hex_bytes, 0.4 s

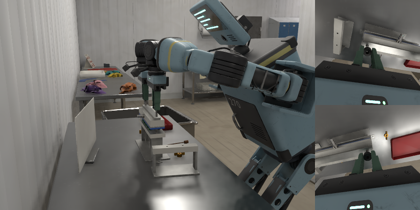R -57 236 1238, 0 100 1, -23 -1 97, 21. L -7 234 1035, -1 100 1, -24 -1 97, 21. Base. Camera 449, 0 22 98, 100 1 0

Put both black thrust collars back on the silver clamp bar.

8127F48747917A8801FFF8137F687078C7897FEFFF800800800
